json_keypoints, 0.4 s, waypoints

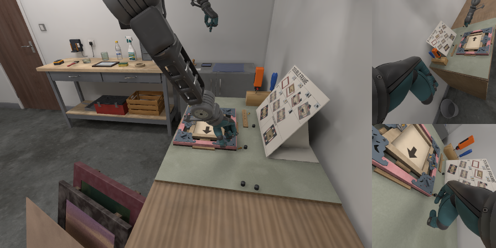R 310 -458 927, 28 -31 -91, 57 82 -10, 11, tips 18 29 107, 18 65 107, 6 43 74, -10 40 66. L 380 400 1247, 0 0 -100, -58 82 0, 0, tips 21 -44 80, 17 -48 125, 6 -44 75, -10 -40 66. Base. Camera 133 -1050 1392, 3 86 -52, 100 -6 -5
{"right": {"points": [276.8, -420.8, 1036.4, 301.5, -470.0, 928.7, 318.9, -445.1, 925.6], "thumb": [17.7, 28.7, 106.6], "index": [17.7, 65.3, 107.4], "middle": [6.4, 43.2, 74.0], "ring": [-10.0, 40.1, 65.7]}, "left": {"points": [379.5, 400.1, 1366.8, 373.8, 408.5, 1246.8, 385.3, 392.1, 1246.8], "thumb": [20.8, -43.9, 80.3], "index": [17.2, -47.8, 124.5], "middle": [6.3, -44.0, 74.7], "ring": [-10.1, -40.0, 66.0]}, "base": [0.0, 0.0, 0.000]}

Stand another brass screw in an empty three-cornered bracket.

{"right": {"points": [373.8, -404.3, 1009.1, 374.1, -423.9, 889.8, 385.5, -395.5, 889.1], "thumb": [17.8, 29.3, 106.7], "index": [17.7, 65.4, 107.4], "middle": [6.4, 43.1, 74.6], "ring": [-10.0, 40.1, 65.8]}, "left": {"points": [379.6, 400.5, 1366.7, 373.8, 408.9, 1246.7, 385.4, 392.5, 1246.7], "thumb": [20.7, -44.6, 80.1], "index": [17.1, -47.2, 124.5], "middle": [6.5, -43.6, 75.2], "ring": [-9.6, -39.6, 66.6]}, "base": [0.1, 0.2, 0.000]}
